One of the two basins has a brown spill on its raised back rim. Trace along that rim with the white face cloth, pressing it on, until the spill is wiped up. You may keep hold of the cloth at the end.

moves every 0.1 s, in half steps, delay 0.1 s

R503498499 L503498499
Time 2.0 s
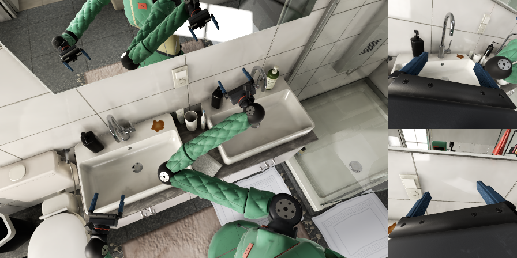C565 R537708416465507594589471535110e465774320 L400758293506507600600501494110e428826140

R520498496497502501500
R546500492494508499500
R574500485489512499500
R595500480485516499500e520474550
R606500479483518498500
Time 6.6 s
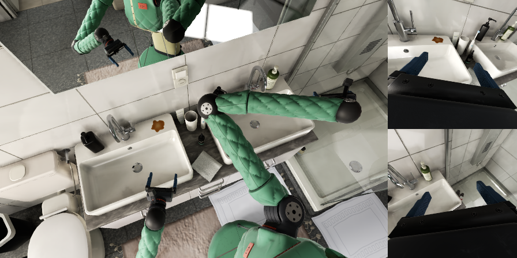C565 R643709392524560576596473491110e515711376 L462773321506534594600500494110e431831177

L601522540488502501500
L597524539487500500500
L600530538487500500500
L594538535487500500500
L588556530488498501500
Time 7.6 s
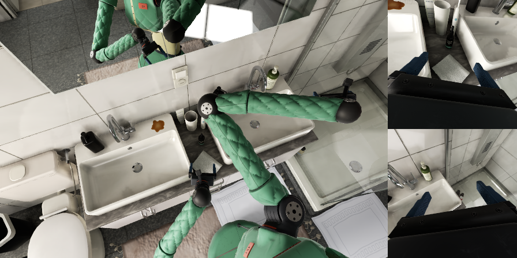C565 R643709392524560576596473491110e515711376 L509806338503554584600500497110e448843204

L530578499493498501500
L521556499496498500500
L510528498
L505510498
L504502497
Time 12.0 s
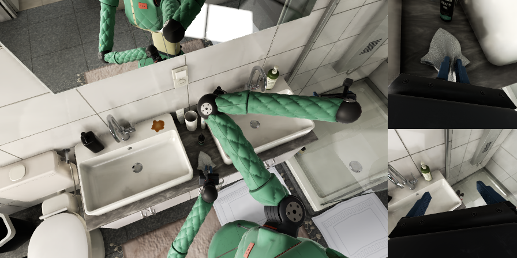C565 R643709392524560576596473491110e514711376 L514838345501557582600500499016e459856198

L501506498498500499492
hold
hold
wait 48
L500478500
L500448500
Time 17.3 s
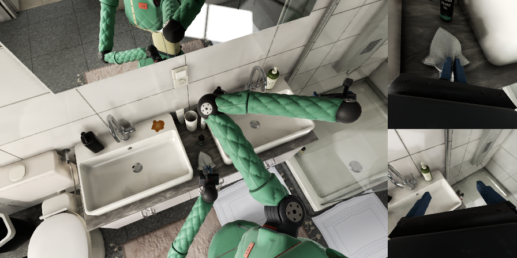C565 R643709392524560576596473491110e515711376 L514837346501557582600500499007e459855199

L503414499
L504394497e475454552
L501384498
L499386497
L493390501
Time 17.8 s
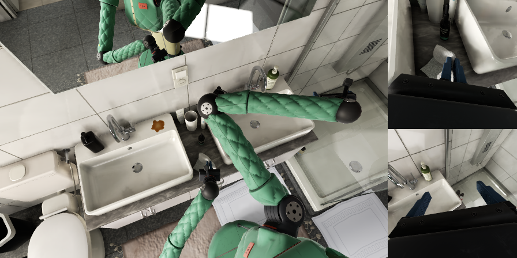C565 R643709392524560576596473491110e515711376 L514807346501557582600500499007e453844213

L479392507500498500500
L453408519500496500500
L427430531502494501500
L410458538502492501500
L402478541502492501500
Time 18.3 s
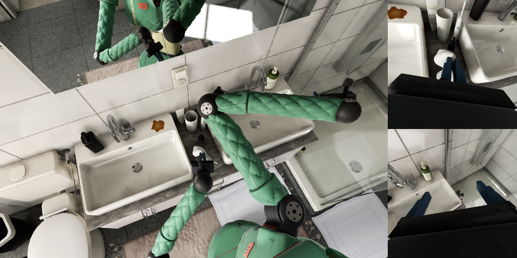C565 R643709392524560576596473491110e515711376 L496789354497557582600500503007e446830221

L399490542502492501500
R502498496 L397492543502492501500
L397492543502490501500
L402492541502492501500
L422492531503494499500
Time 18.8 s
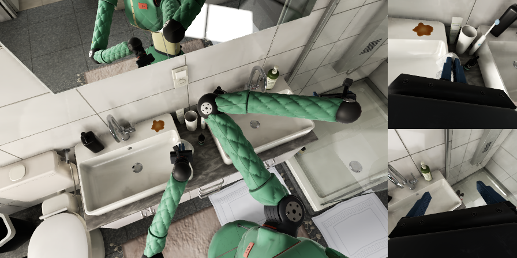C565 R643709392524560576596473491110e515711376 L471787365492557582599500510007e440823220

L448494519502494501500
L471496510502496501500
L489496504
hold
L501496498
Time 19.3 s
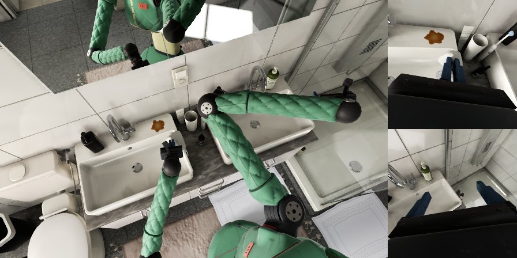C565 R643709392524560576596473491110e515711376 L463787368490556582599500513007e439822220

hold
hold
hold
hold
hold
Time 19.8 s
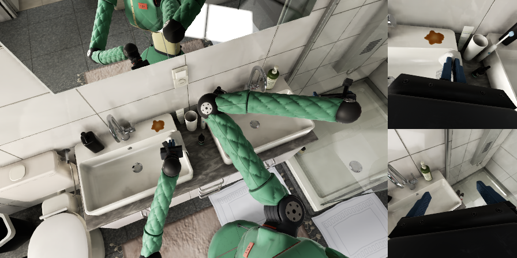C565 R643709392524560576596473491110e515711376 L463787368490556582599500513007e439822220

hold
hold
hold
hold
hold
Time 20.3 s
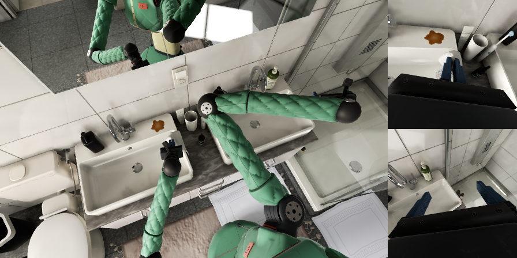C565 R643709392524560576596473491110e515711376 L463787368490556582599500513007e439822220

hold
hold
hold
hold
hold
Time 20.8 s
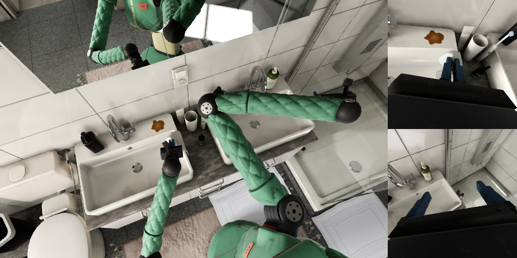C565 R643709392524560576596473491110e515711376 L463787368490556582599500513007e439822220

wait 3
L480498514500498500500
L456500532500494500500
L436500544498492499500e506484528
L420500554498490499500
L416502559497490501500
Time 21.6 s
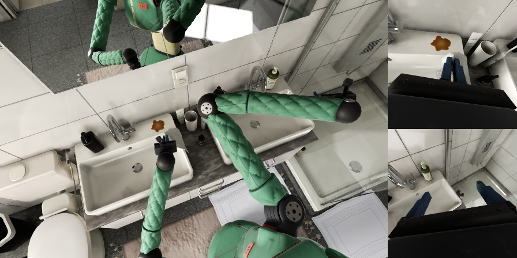C565 R643709392524560576596473491110e515711376 L447788380485557581598500519007e440817225

L418502558499490502500
L414500558500488500500
L416502557500490500500
L417508555499490502500
L427520549499490502500e506458538
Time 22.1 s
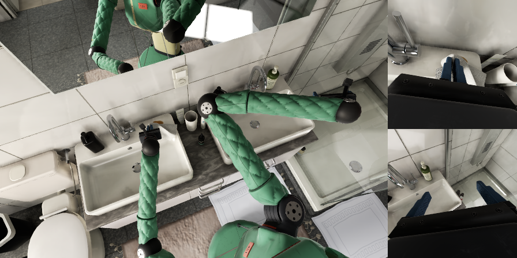C565 R643709392524560576596473491110e515710376 L424790396478559578596500527007e441807235

L453538528500492500500e496470513
L478556505e497502496
L495562491
L503554490
L504544491
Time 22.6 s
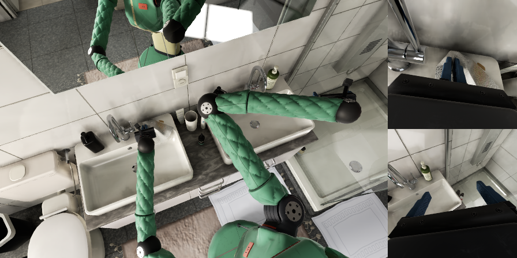C565 R643709392524560576596473491110e515710376 L420805397476559577595500530007e440808234

L507532495
L519516503
L531504509
L540506513
L542504514
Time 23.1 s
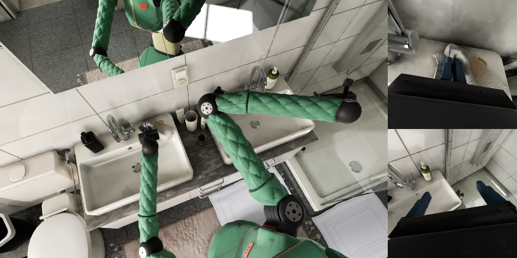C565 R643709392524560576596473491110e515711376 L425808399476558578595500530007e442811235

L544504515
L544504515e510488520
L544504515e498472517
L542504514e504478520
L542504514e514492522
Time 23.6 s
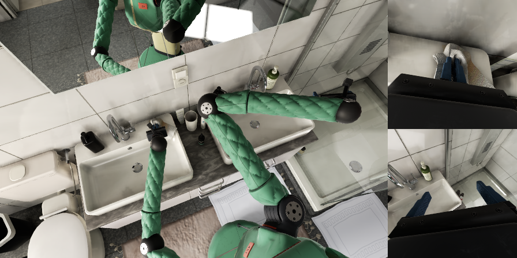C565 R643709392524560576596473491110e515711376 L436808403475558578595500530007e443808238

L542504514e509484522
L542504514e503472521
L542504514e507478521
L542504514e515490525
L537504511e511486523
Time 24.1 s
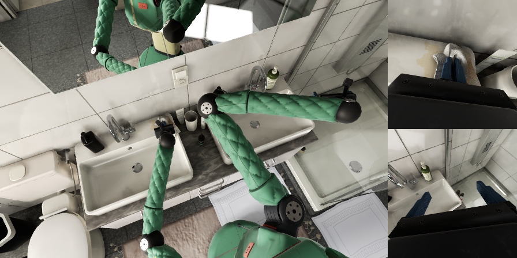C565 R643709392524560576596473491110e515711376 L447808407475558578595500530007e444803242

L523504507e506484516
Le506494510
hold
hold
hold
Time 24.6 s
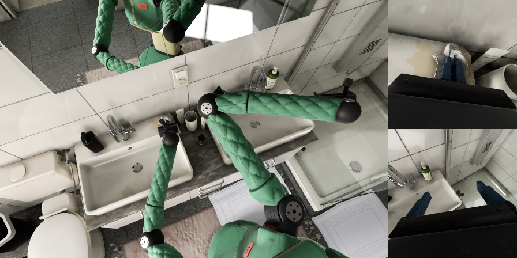C565 R643709392524560576596473491110e515711376 L450808408476558578595500530007e444801243

L486504502
L468504502
L454504493
L448504483
L446504478
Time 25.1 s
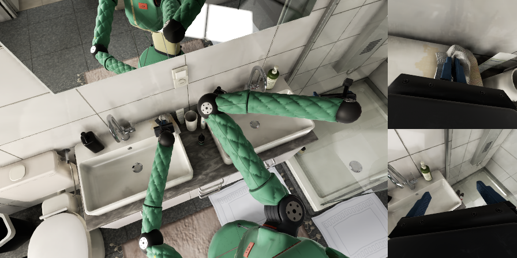C565 R643709392524560576596473491110e515711376 L440808407476558578596500530007e442800241

L444504477
L444504477
L446504478
L449504477
L454504480
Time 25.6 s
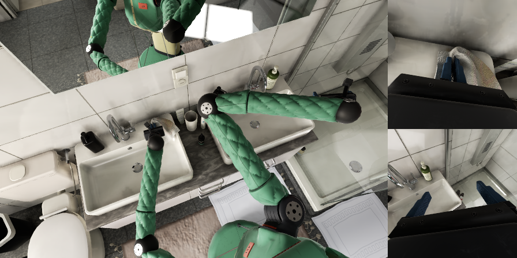C565 R643709392524560576596473491110e515711376 L426808401476558578596500530007e437799235

L475504488
hold
L497504496
hold
hold
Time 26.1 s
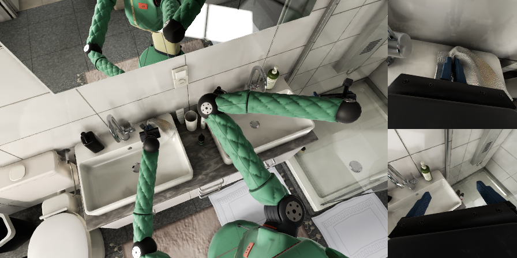C565 R643709392524560576596473491110e515711376 L424808401476558578596500530007e436799234

hold
hold
hold
hold
hold
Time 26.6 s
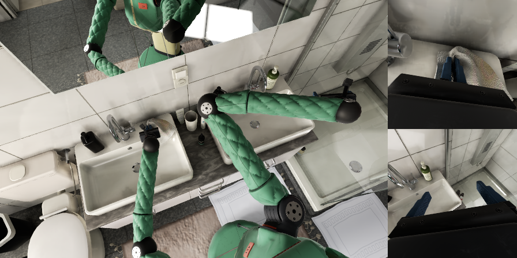C565 R643709392524560576596473491110e515711376 L424808401476558578596500530007e436799234

L500478491
L504448482
L511418468
L519404452
L524410432
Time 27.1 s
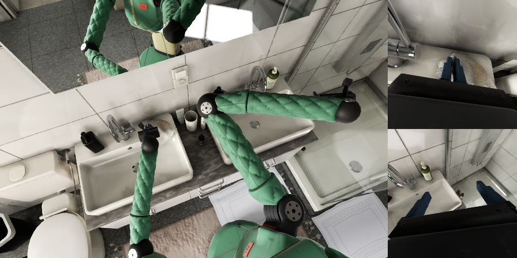C565 R643709392524560576596473491110e515710376 L427791393476558577595500530007e431793230

R502498496 L526424419
L529432414
L530438417
L523450431
L517460446
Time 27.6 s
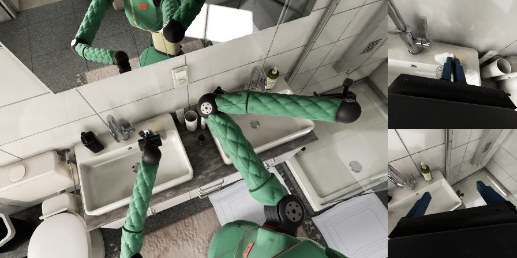C565 R643709392524560576596473491110e515710376 L434775372476558577595500530007e423790216

L510476469
hold
hold
hold
hold
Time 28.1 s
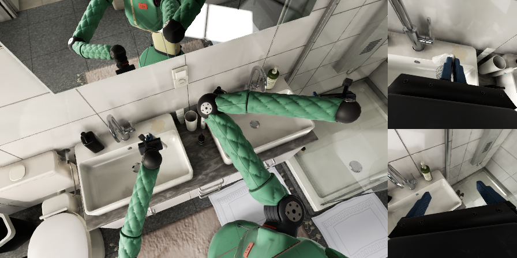C565 R643709392524560576596473491110e515711376 L435774370476559577595500530007e422789214

hold
hold
hold
hold
hold
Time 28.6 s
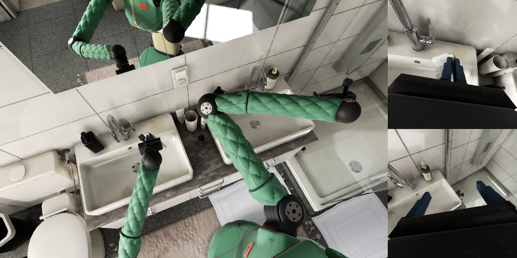C565 R643709392524560576596473491110e515711376 L435774370476559577595500530007e422789214

hold
hold
hold
hold
hold
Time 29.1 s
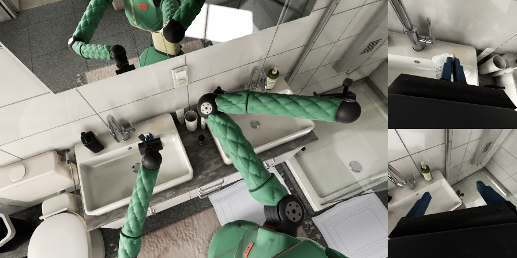C565 R643709392524560576596473491110e515711376 L435774370476559577595500530007e422789214

hold
hold
hold
hold
hold
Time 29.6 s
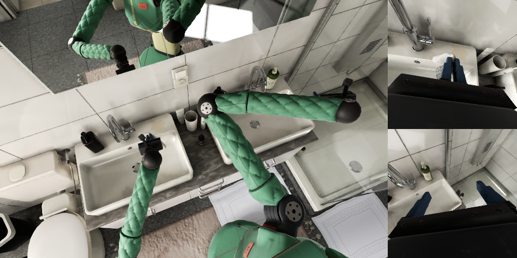C565 R643709392524560576596473491110e515711376 L435774370476559577595500530007e422789214

hold
hold
hold
hold
hold
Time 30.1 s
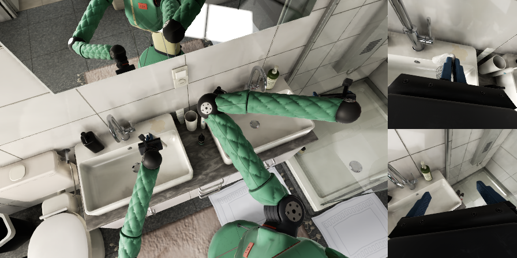C565 R643709392524560576596473491110e515711376 L435774370476559577595500530007e422789214

hold
hold
hold
hold
hold
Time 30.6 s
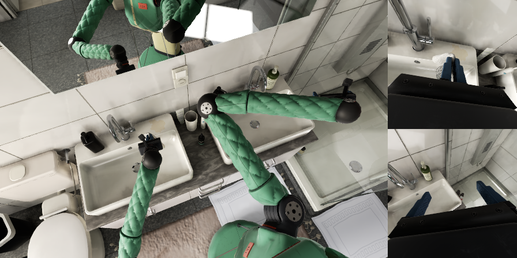C565 R643709392524560576596473491110e515711376 L435774370476559577595500530007e422789214

hold
hold
hold
hold
hold
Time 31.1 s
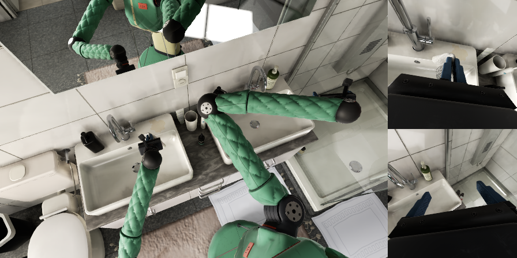C565 R643709392524560576596473491110e515711376 L435774370476559577595500530007e422789214

hold
hold
hold
hold
hold
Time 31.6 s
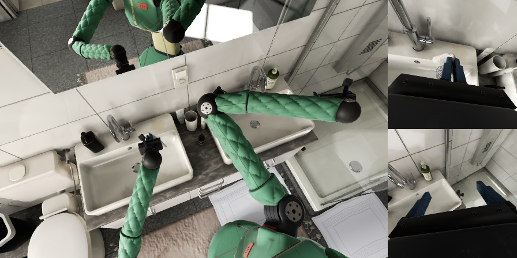C565 R643709392524560576596473491110e515711376 L435774370476559577595500530007e422789214

hold
hold
hold
hold
hold
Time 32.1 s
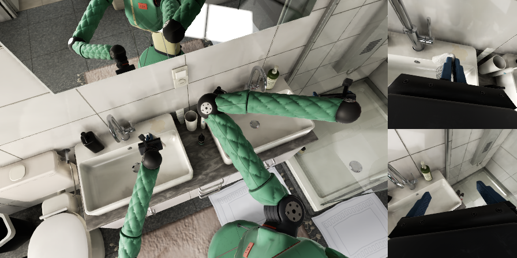C565 R643709392524560576596473491110e515711376 L435774370476559577595500530007e422789214

hold
hold
hold
hold
hold
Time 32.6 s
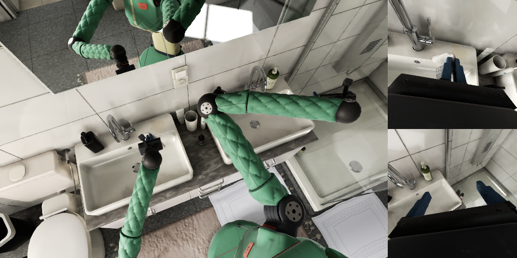C565 R643709392524560576596473491110e515711376 L435774370476559577595500530007e422789214

hold
hold
hold
hold
hold
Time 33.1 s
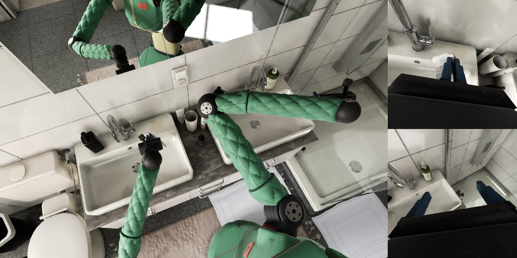C565 R643709392524560576596473491110e515711376 L435774370476559577595500530007e422789214

done
